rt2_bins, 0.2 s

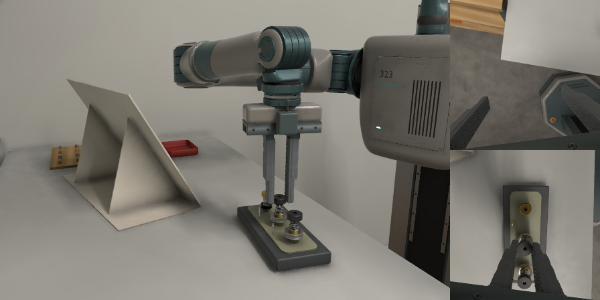R 542 -3 86, 0 0 -100, -86 52 0, 24. L 446 372 197, 0 0 -100, 0 -100 0, 128. Base. Camera 1051 489 361, -60 -76 -26, -79 62 -1

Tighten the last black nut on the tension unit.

0 128 128 128 127 129 40 254 128 128 128 128 128 128 0 128 128 128
